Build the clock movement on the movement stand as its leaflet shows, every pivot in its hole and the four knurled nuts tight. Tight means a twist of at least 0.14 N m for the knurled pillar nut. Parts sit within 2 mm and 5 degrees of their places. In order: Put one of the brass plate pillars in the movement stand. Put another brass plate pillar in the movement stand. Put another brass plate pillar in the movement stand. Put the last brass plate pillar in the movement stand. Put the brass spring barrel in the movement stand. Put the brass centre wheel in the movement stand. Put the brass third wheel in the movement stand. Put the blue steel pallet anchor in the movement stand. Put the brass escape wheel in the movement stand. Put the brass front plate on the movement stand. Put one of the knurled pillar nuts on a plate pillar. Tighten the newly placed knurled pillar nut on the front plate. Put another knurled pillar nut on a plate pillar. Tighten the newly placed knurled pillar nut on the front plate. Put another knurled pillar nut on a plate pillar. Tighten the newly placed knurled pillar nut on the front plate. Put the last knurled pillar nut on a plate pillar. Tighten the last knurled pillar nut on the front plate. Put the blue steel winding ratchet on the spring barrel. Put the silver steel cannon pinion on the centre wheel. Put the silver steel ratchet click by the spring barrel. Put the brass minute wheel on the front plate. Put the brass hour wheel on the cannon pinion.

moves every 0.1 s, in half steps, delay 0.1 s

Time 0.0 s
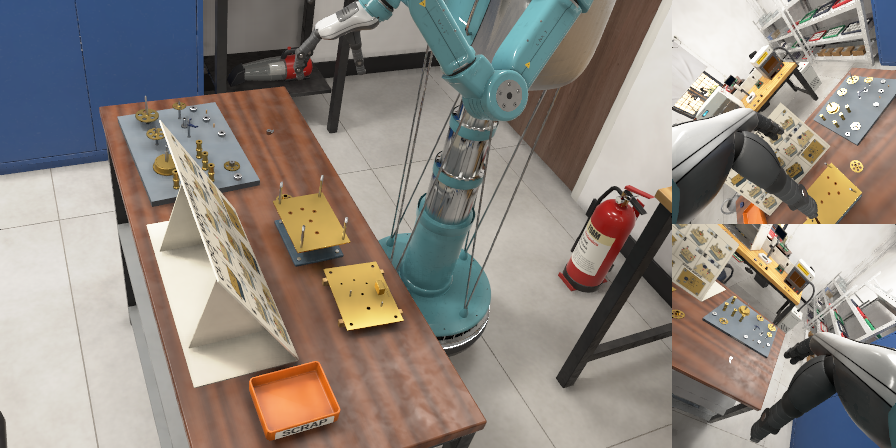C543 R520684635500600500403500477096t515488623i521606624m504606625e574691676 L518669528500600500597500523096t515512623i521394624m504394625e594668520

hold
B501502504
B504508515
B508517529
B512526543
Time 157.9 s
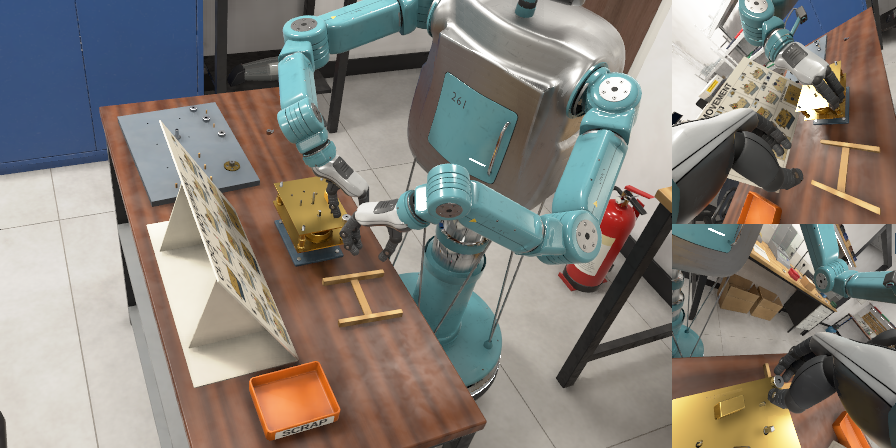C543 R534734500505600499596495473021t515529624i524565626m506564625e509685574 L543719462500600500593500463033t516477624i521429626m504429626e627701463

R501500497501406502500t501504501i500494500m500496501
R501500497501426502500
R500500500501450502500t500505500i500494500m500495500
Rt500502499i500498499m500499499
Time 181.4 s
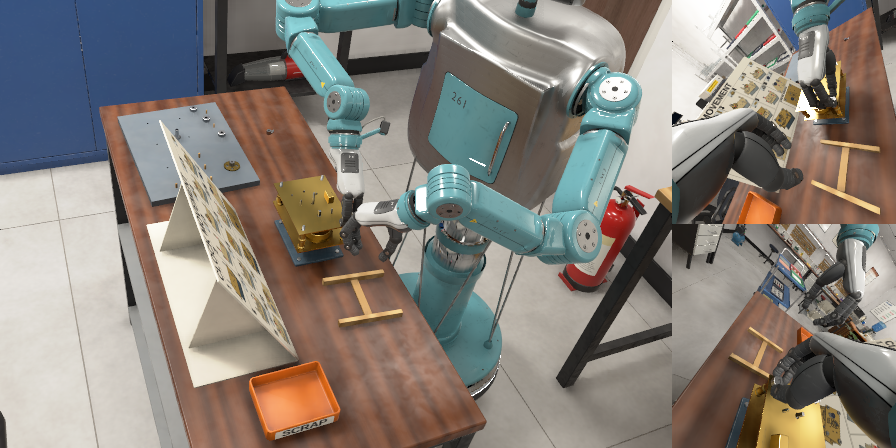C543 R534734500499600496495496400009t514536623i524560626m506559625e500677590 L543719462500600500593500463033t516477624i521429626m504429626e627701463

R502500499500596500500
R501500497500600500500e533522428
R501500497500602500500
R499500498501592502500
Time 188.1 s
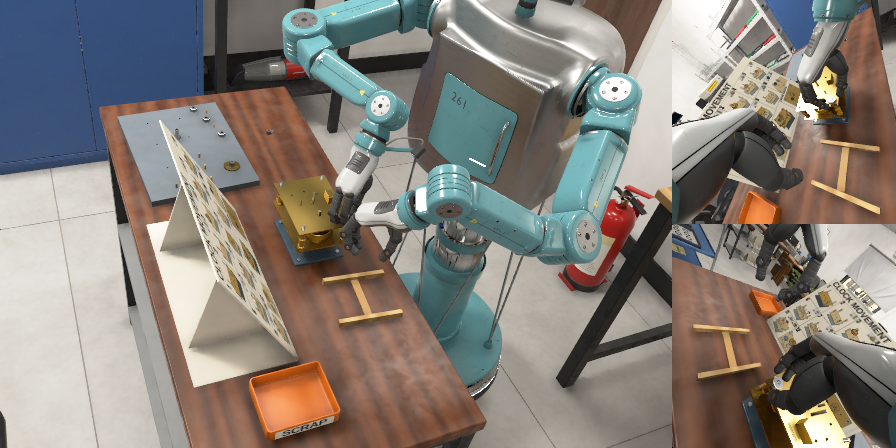C543 R535734500497600496443495418026t514527624i524566625m506568625e505683581 L543719462500600500593500463033t516477624i521429626m504429626e627701463

hold
Rt501500500
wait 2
R500500500500482500500e492490512
R498500501500462500500
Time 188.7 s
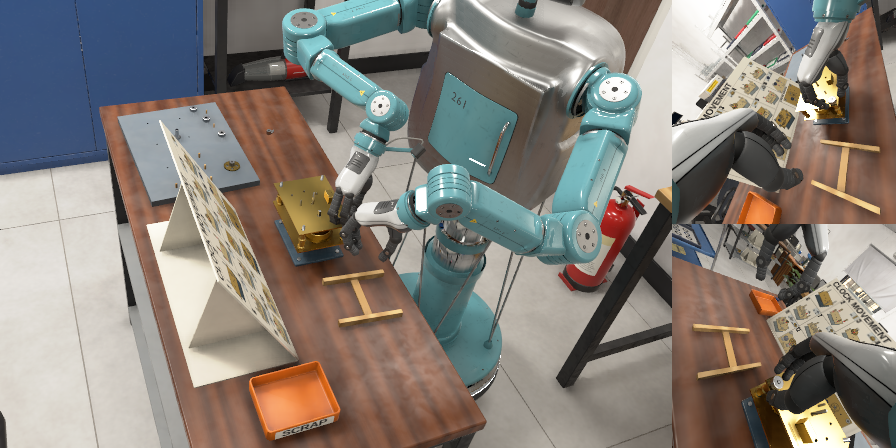C543 R535734500497600496447495415025t515527624i524566625m506567626e504682582 L543719462500600500593500463033t516477624i521429626m504429626e627701463

R496500502500440500500
R498500501500422500500
R498502501502412499500e484470539
R496502502502412499500t498501500e489458522
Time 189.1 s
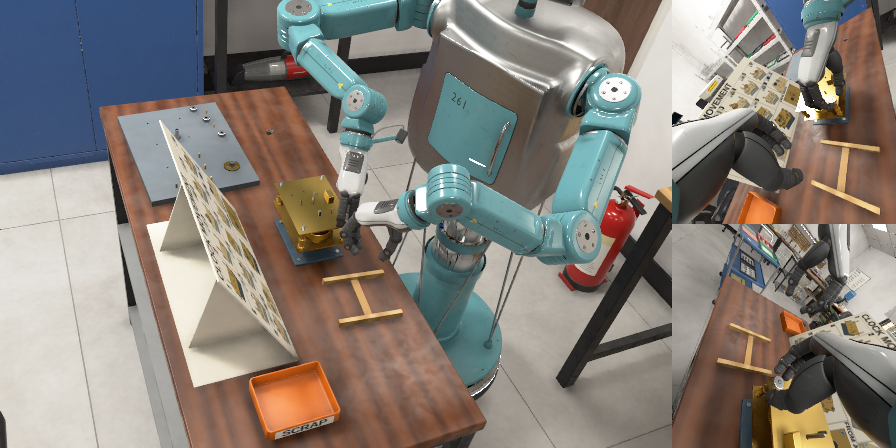C543 R535735501500600496497496400026t518526625i524566625m506567625e500678590 L543719462500600500593500462033t516477624i521429626m504429626e627701463

R493498499499420498500t496501500
R490498496497426499500t493501500
R487498495496434502500t492505500i500495500m500495500
R487498495498444501500t490505500
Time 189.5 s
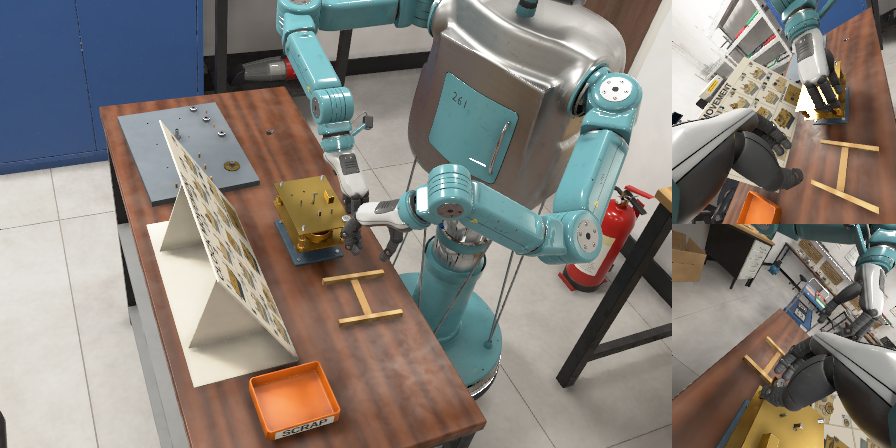C543 R535734501503600496549495413023t527528624i524566625m506566626e500676590 L543719462500600500593500463033t516477624i521429626m504429626e627701463

R489498494498460501500t488505500i500495500m500494500
Rt488505500i500495500m500499500
Rt498505500i499500500
Rt499502499i499498499m500498499
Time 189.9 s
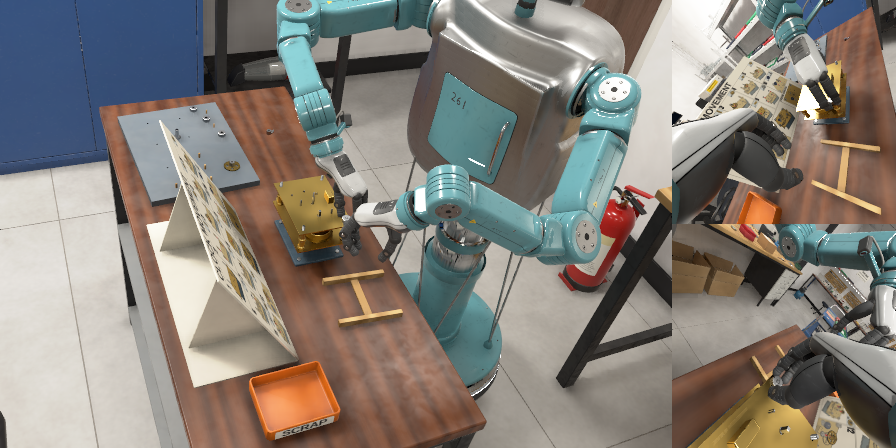C543 R534734500503600496563495423013t515534625i524562626m506562626e501678588 L543719462500600500593500462033t516477624i521429626m504429626e627701463

Rt501508497i499495498m500494498
Rt502514494i499491497m500491496
Rt502520492i498489496m500490495
Rm499491496
R500500500500502500500t502516494i498492497m499493497
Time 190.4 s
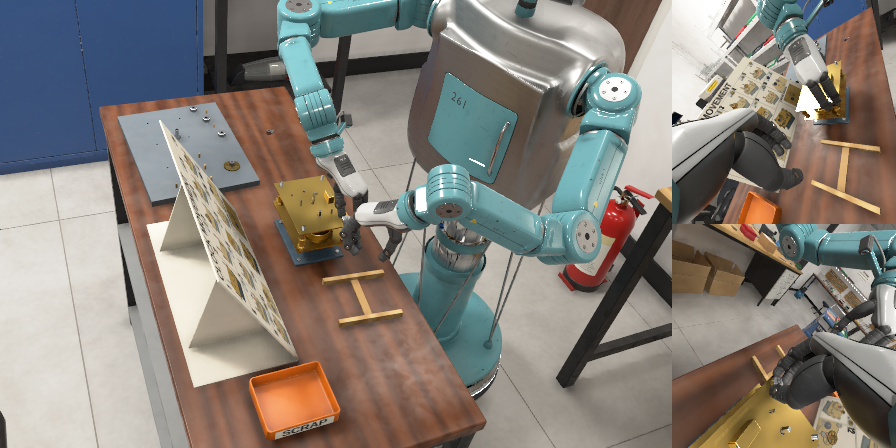C543 R534734500503600496563495423009t515535623i524560625m506559624e501678588 L543719462500600500593500462033t516477624i521429626m504429626e627701463

R500500500500514500500
R500500500500530500500e494476511
R500500500500548500500
R501500502500560500500e495474513
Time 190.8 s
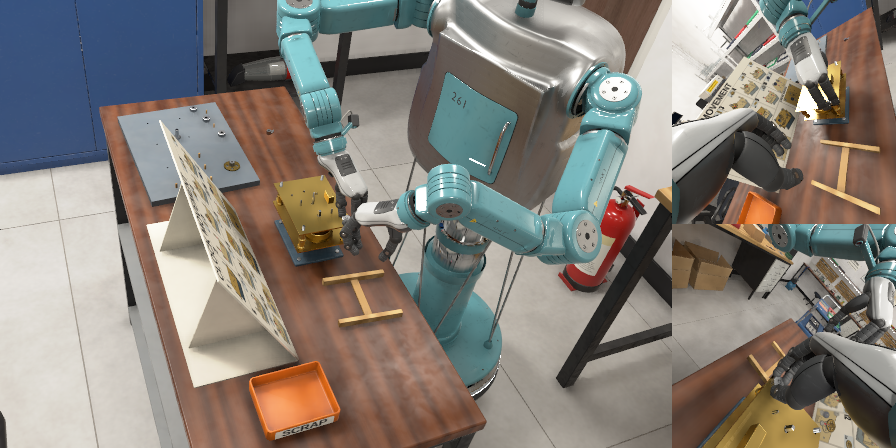C543 R534734500502600496542495409009t513535623i524560625m506560625e500674590 L543719462500600500593500462033t516477624i521429626m504429626e627701463

R501500502500566500500e497500510
R500500500500570500500t507516495m500491497
R502500499500572500500t508518494i498490497m500490496
R504500498499572498500t509520492i498488496m500491496
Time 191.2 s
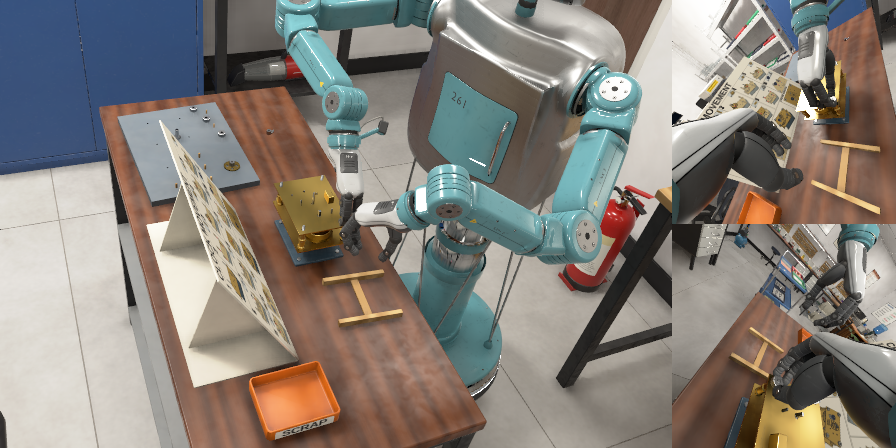C543 R534734500499600495493495400007t510536623i524560625m506558624e500675590 L543719462500600500593500462033t516477624i521429626m504429626e627701463

R504498498499572498500t510523491i497486495
R502498499500572500500t512523490m500490495
R502500499501560502500
R499500498500544500500i497489496e516504465
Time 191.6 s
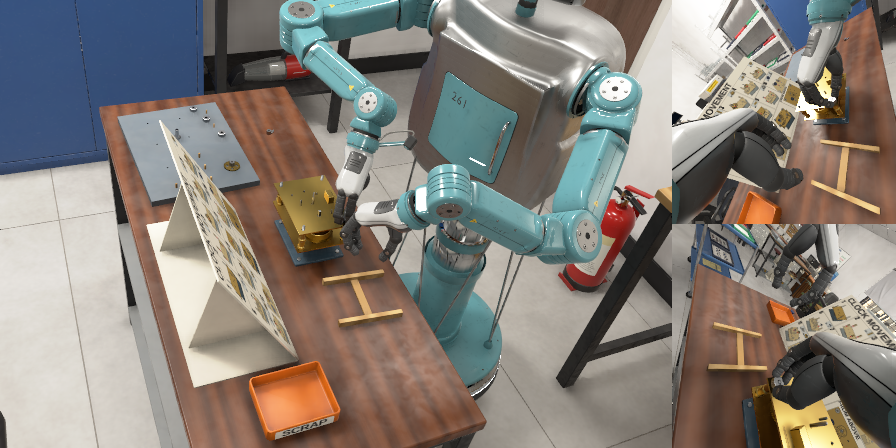C543 R535734500497600496453495412008t511536623i524559625m507560625e503680583 L543719462500600500593500463033t516477624i521429626m504429626e627701463

R500500500500526500500
hold
Rt512523490i497486494m499492496
hold
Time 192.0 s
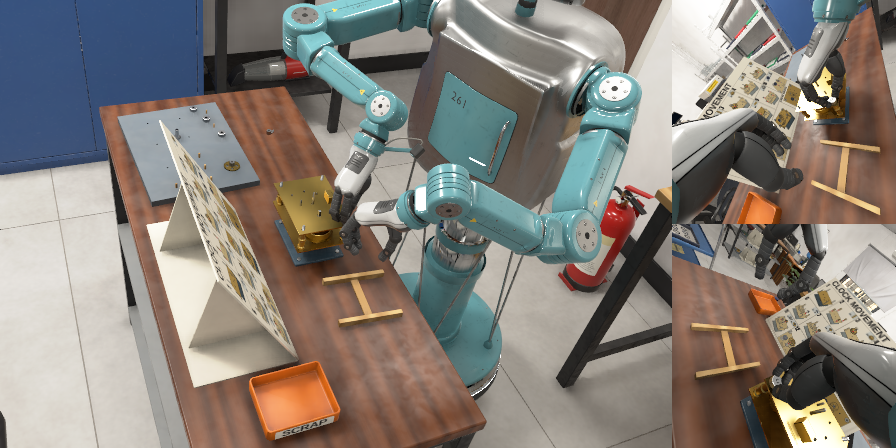C543 R534734501497600496443494418006t512537623i524560625m506556624e504680581 L543719462500600500593500462033t516477624i521429626m504429626e627701463

Rt510519493i498489496m499494497
Rt504507498i499496499m500498499
Rt500499500i500501500m501501500
Rt500499500m501502500
Rt500499500i500502500m500503500
R504500498t501498500i500502500m500503500
